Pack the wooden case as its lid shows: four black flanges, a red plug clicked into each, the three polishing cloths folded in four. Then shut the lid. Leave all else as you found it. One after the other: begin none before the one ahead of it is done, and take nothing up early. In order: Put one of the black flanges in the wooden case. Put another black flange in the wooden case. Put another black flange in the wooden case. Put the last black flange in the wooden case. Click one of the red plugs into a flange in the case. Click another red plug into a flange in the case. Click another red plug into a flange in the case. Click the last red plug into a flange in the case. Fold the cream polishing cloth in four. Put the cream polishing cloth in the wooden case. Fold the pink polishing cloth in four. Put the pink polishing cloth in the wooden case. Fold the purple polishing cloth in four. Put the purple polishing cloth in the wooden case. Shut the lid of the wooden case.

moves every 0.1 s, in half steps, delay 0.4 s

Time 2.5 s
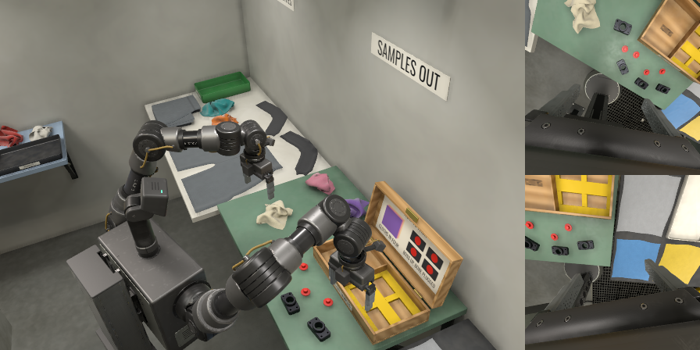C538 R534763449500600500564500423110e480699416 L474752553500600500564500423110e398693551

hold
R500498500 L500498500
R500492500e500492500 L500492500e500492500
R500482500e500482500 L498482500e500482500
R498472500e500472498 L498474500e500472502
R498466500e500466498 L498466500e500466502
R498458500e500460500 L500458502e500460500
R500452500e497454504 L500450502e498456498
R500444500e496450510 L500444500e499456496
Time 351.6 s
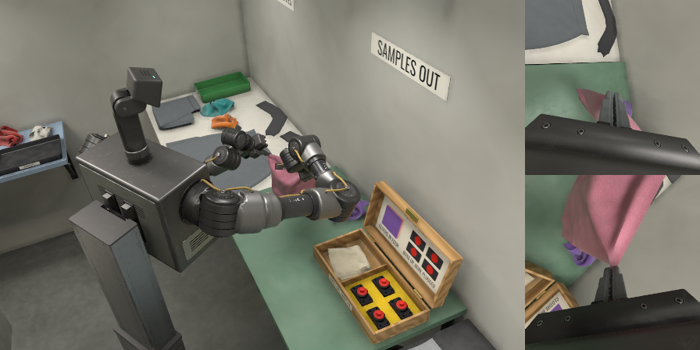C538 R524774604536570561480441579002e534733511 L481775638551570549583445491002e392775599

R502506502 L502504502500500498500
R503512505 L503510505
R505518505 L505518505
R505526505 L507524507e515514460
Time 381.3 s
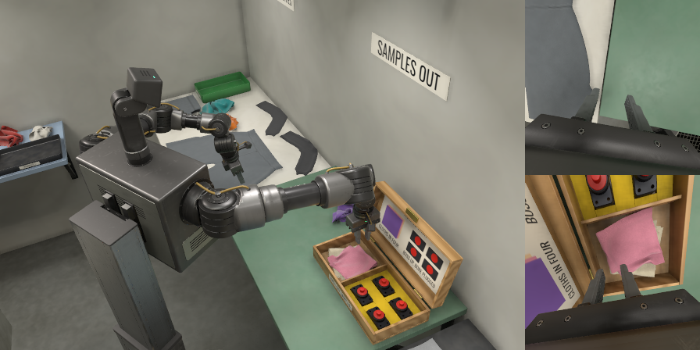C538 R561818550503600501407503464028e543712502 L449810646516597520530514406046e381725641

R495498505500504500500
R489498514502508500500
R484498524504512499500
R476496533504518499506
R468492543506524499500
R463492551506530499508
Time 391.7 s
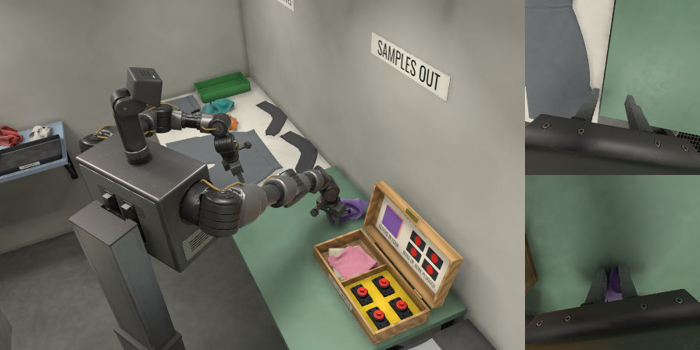C538 R542843602512598516425499566022e498746544 L449810646516597520530514406046e381725641

hold
R500500500500500500491
hold
hold
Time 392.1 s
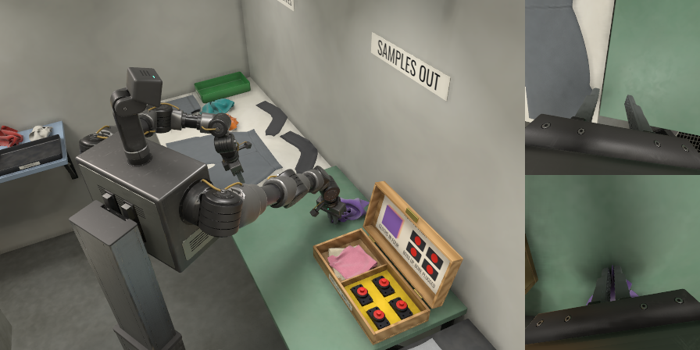C538 R542843602512598516425499566009e498746544 L449810646516597520530514406046e381725641

R500498500
hold
hold
hold
hold
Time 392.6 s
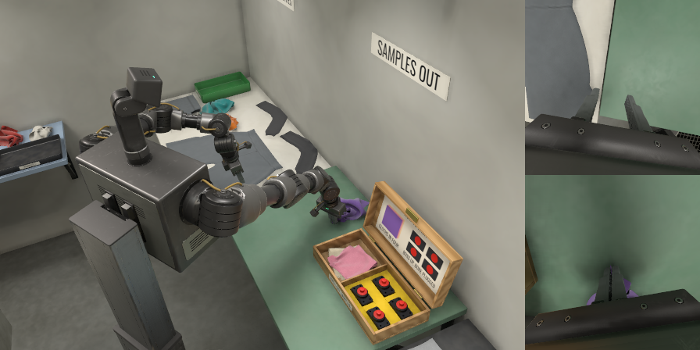C538 R542843602512598516424499566002e498746544 L449810646516597520530514406046e381725641

R498498500
R496496499500502500500 L500500500500502500500
R494492501502504498500e508486503 L500500500502504500500
R488488496502506500500e516480501 L500502500502506502500
R481482491500506502500e546466489 L502502498502508502500
R475476492498504502500e564456478 L502500498502510502500
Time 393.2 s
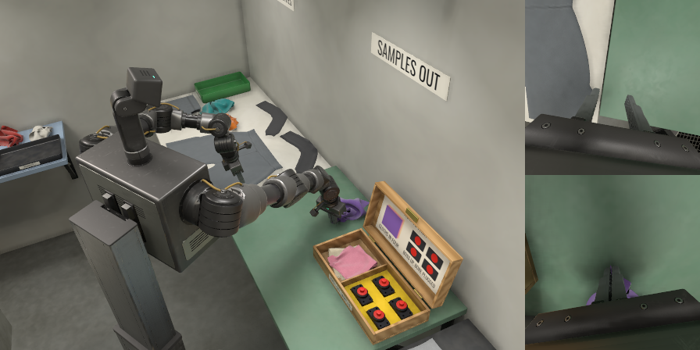C538 R542843602512598516425499566002e498745544 L449810646516597520529514406046e381725641

R472470495500504500500e565460474 L502500498502510500500
R468474495502506502500e549468476 L502500500502512500500
R464478496501508504500 L502504500502514502500
R460480497501508504500 L502504498503516505500
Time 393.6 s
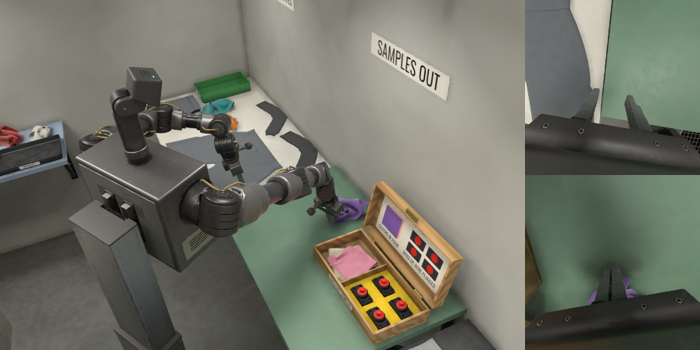C538 R538839601513598516427499569002e507739542 L449811646516597520524516404046e381725640

R454484496499506504500 L504504499503516505500
R452488494499506506500 L506502499503518505500
R448490493499506506500 L507502497501518504500
R448490495501508506500 L505504497501520504500
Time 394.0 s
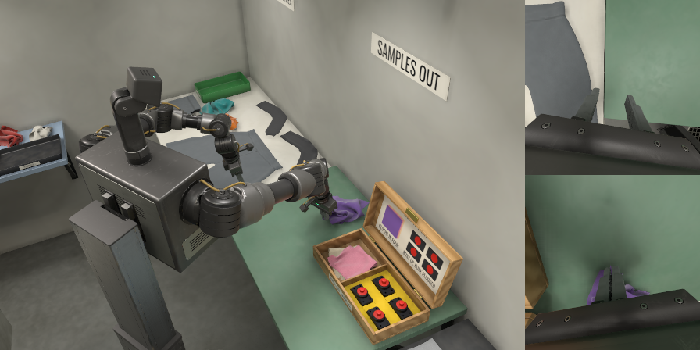C538 R531835601513598517431497572002e515733538 L449811645516597520514518403046e382725640

R448490495501506506500 L505504497501520504500
R448490495501506506500 L504504499503520505500
R448490493499506506500 L504504499503518505500
R451492490499506506500 L507504497503518505500
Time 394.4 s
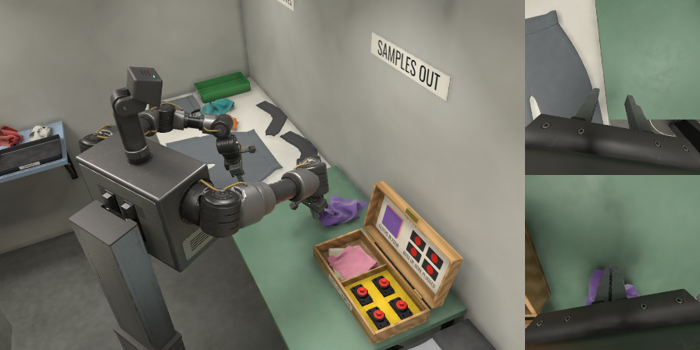C538 R521832600510598516434494575002e517732536 L451812645516597519501519402046e383724640

R451494488499504506500 L507502497501518504500
R452496484 L507502497501518504500
R450498482497500506500 L504502499501518504500
R451498478497498506500 L504504499504520503500
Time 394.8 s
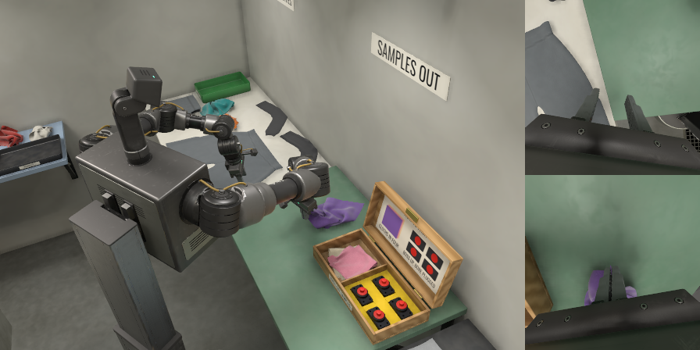C538 R510830599506599516437492578002e518732535 L452813645515597519487521403046e385724639

R451500476497498506500 L507504497502520502500
R453500476497498506500 L507504497501518504500
R455500476495498505500 L507502497501518504500e517488497
R457500477497498506500 L507502497503518505500
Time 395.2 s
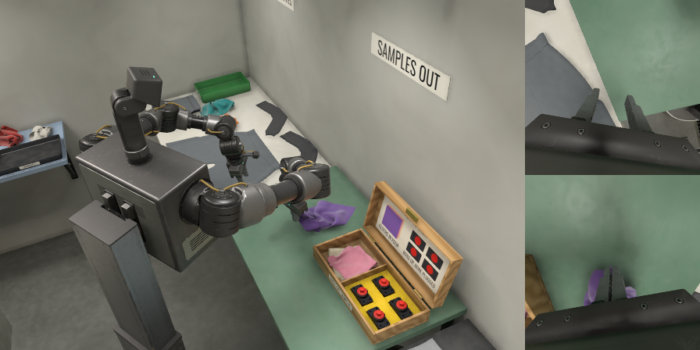C538 R501830595503599514438491578002e518733534 L453814644515597519473522406046e387723639

R461500479497498504500 L504502499502514502500
R470500483497498504500 L502502498502512502500
R477500490 L502500498502508502500
R485500493 L502500498
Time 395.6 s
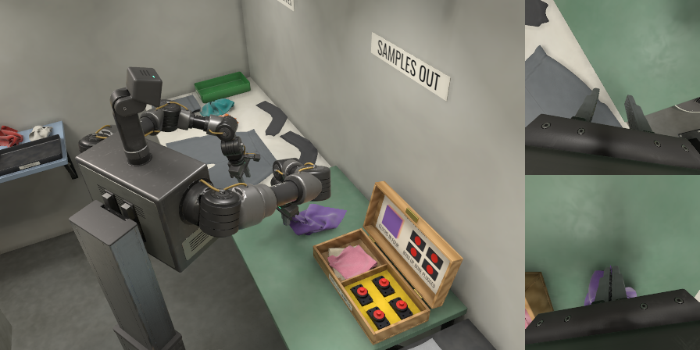C538 R490830589499599512437490577002e519734534 L455815644514597518459522412046e389722638

L502500500500502500500
hold
hold
hold
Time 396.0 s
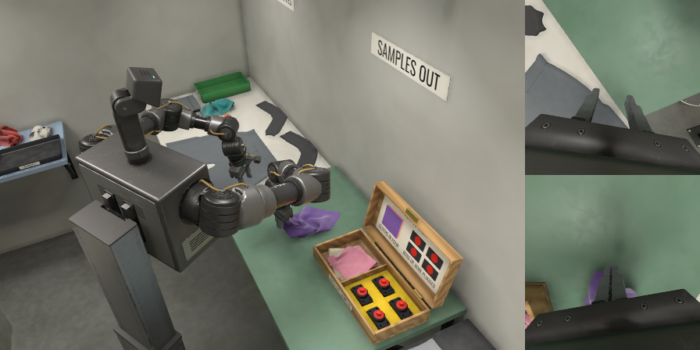C538 R486830587498599511436490576002e518735534 L455815644514597518455522414046e390721638

L505502497
L513504494498500498500
L528506488495500493500
L541508485494500489500
L556514479490500486500
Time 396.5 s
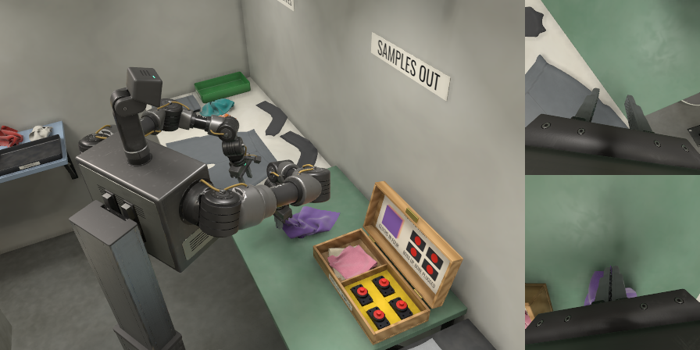C538 R486830587498599511436490576002e518735533 L455815644514597518454522414046e391722637

L569516475488498484500
L575516474489498482500
L578516472487500480500
L578516472487500480500
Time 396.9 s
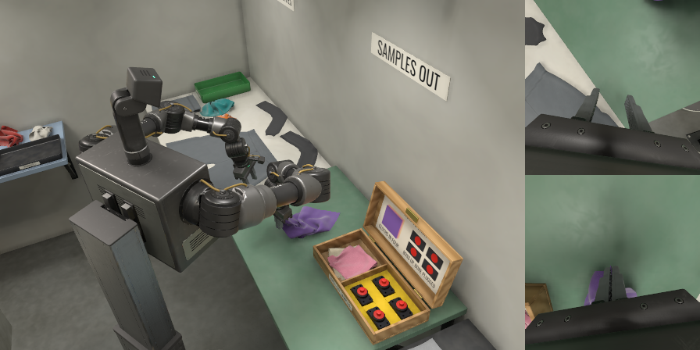C538 R486830587498599511436490576002e518735533 L463817641521597513456521413046e393725635

L573516474489500482500
L563514476490500484500
L550512482492498487500
L534506489496498489500
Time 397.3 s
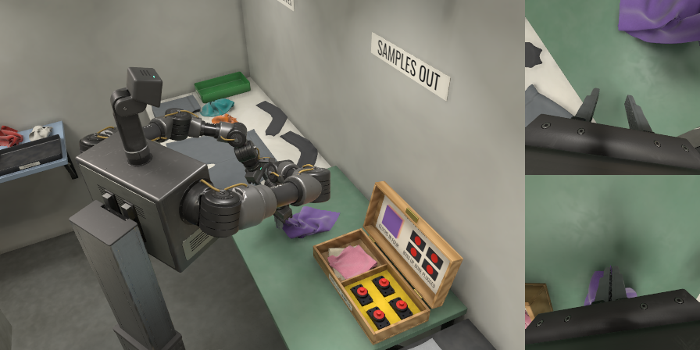C538 R486830587498599511436490576002e518735533 L479820635533594505459519411046e400730630

L521502493497500493500
L509502497
hold
hold
